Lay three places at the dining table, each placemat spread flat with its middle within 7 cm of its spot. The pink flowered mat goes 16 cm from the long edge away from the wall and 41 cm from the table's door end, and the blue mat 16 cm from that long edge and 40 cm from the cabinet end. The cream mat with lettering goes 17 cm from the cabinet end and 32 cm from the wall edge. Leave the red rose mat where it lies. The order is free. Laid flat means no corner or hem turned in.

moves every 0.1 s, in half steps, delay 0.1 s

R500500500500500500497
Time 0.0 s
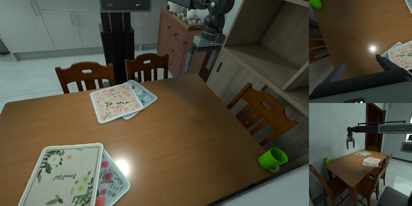C547 R560598394500600499405500467110e544531414

R493500500499498498500
R482500497497494499494
R462498495493486497500
R439498492488478496497
R419496491486470492500
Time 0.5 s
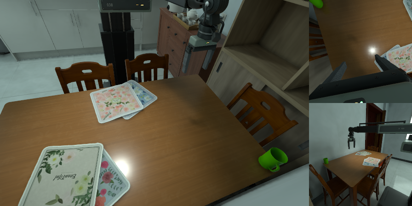C547 R554598393502600496408500461101e540531416

R405494490483466492500
R399494489482464490500
R398492490484462489495
R398490487484462486500
R398488487484464486497
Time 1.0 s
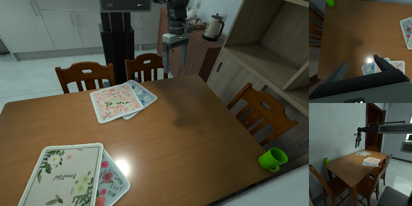C547 R529597391515598484426500433096e511531423

R399486489486464485500
R400486490489464486497
R402484489489464486500
R401482488488464484497
R400482490490464483500
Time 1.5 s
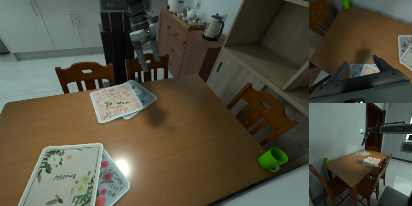C547 R502593388534592481451500413087e476531425

R400480490492464484500
R402480489494464483500
R402478489496466482495
R402476489497466483500
R402474489497464483497
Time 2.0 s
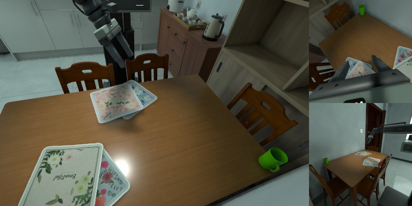C547 R476588385554584490482500402082e443532418

R402474489499464482500
R402474489500466481497
R408474491501468483500
R418476492502470485497
R436482492503476489500
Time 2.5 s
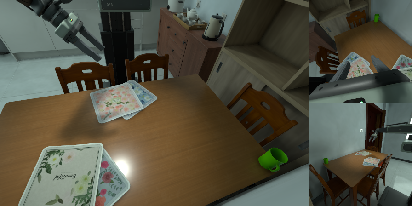C547 R450580383567574508512500401073e413531404

R459488494502486492500
R480494498501492495500
hold
hold
hold
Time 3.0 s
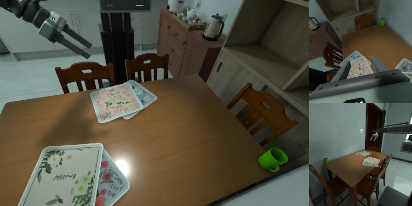C547 R443578382570570516523500403073e402532395

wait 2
R500502500
R500506500
R500514500e500514500
R500524500e500524500
R500530500e500530500
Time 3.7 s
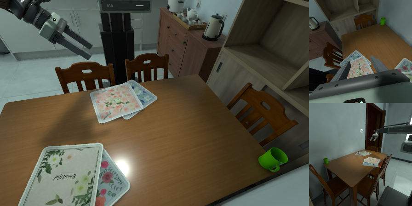C547 R443580382570570516522500403073e403533396

R500538500e500538500
R498544501e500542500
R498552501e503546501
R500558500e505546501
R500558500e507546500
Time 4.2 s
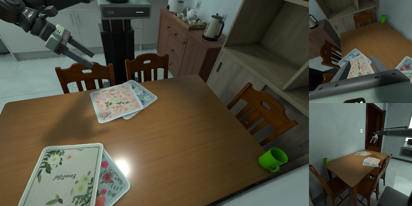C547 R443590382570570516522500403073e403543396

R500554500e503546501
R500554500e503546501
R500552500e502546499
R500550500e500546500
R500554500e502546499
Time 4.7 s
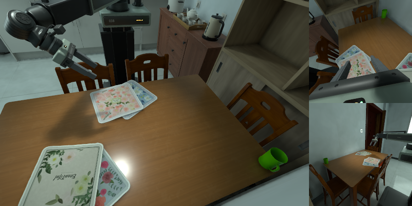C547 R443603382568571516522500403073e403556396

R500554500e503544501
R500550500e500546500
R500550500e500546500
R500552500e500546500
R500552500e503546501
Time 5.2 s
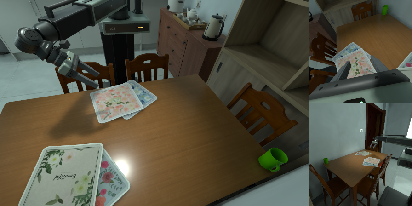C547 R443616382569571516522500403073e403568396

R500552500e502546499
R500552500e503546501
R500554500e503546501
R500554500e503546501
R500552500e500546500
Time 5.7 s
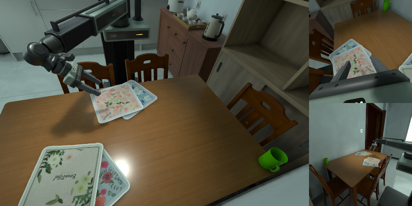C547 R443628382568571516522500403073e403581396

R500550500e500546500
R500552500e500546500
R500552500e500546500
R500552500e500546500
R500552500e500546500
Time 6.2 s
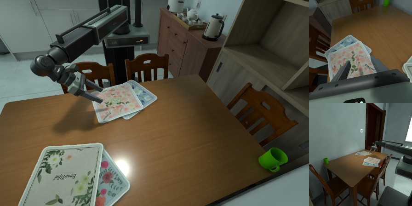C547 R443641382569571516522500403073e403593396

R498552501e500546500
R500552500e500546500
R500552500e502546499
R500550500e500546500
R500548500e500546500
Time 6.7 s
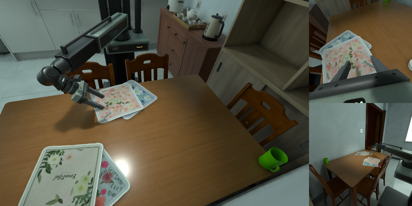C547 R443653382569571516522500403073e403606396

R500544500e497546499
R500536500e495540499
R498526501e497528499
R498516501e500516500
R500508500
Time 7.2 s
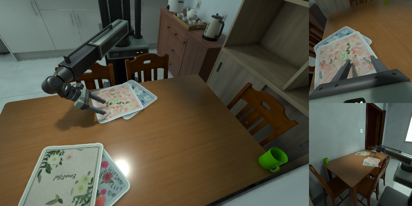C547 R443663382570570516522500403073e403617396

hold
hold
hold
R501514502498500508500
R501528502496500516500
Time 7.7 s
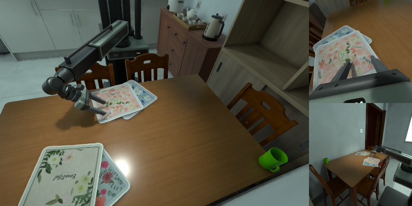C547 R443665382569570516522500403073e403617396

R501530502495500519500
R495524499498500515500
R489518497497502511500
R485512495498506508500
R489506497
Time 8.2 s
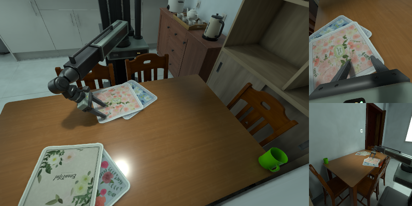C547 R441671382559579513521500402073e408617397

R495504499499502503500
hold
hold
R486506497499504503500
R474510492499508505500
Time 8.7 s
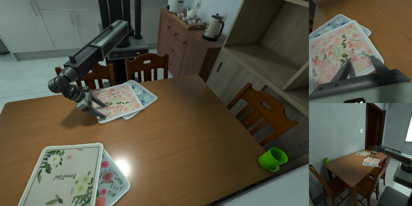C547 R441671382559580512520500402073e407617398

R458512488497512507500
R445512482497514507500
R427512476497516507500
R415512472497516507500
R521502504500494500500
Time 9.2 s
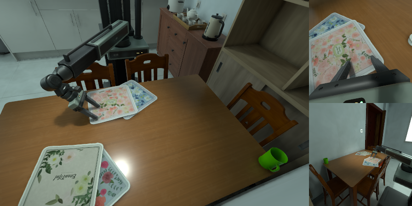C547 R430671379559580505508500400073e399617400

hold
hold
R500500500500500500500
hold
R496502498
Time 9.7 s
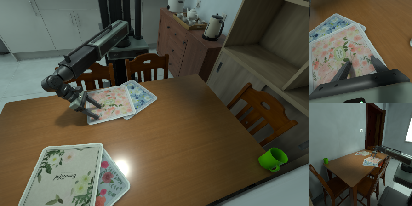C547 R434671380560580507511500401073e401617399

R485506495498504504500
R469508488499506505500
R452510482499508505500
R435510478499510505500
R422510475499510505500
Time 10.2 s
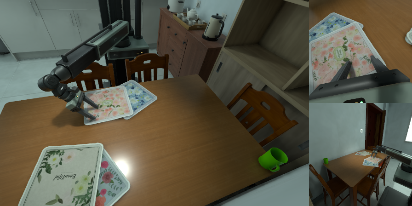C547 R428671378559580504507500400073e397617399

R410510471498508504500
R402510466
R398510464
R398510464
R403510463497498507500
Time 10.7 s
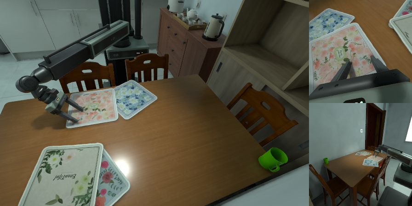C547 R407671371560580501503500400073e379617394

R411510465
R426510470
R447510478
R465510484
hold
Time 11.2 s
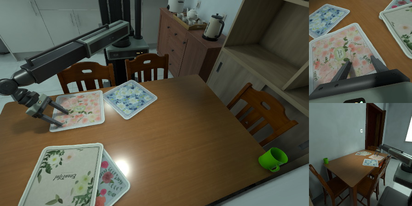C547 R391671365559580502503500400073e363617386

hold
hold
R488498496500498496500
R487486494500498488500
R496476493500502484500
R502472492500510484500
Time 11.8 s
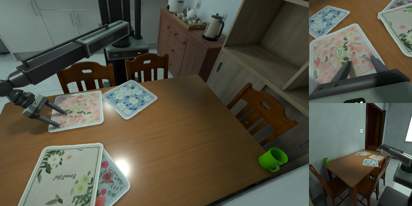C547 R388670364563578503504500400073e358618385

R504480484500518488500
R506486475499528491500
R511492465500540496500
R512496458499548498500
R512498455500552500500
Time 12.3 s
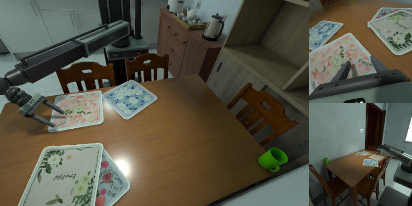C547 R390665359569571489484500401073e356617388

R511500453500554500500
R513500452500554500500
R513500452500554500500
R511500453498554501500
R510500454498554501500
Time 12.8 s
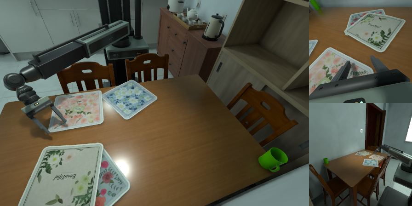C547 R393665347556571458440501420073e367617397

R510498454498554501500
R510500454500554500500
R512500455500554500500
R510500454501554502500
R508500455501554502500
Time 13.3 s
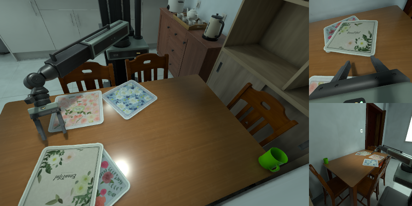C547 R396665334530571437409501458073e385617400

R509500457500554500500
R511500456500554500500
R511500456499554503500
R511498456499554503500
R511498460500552500500
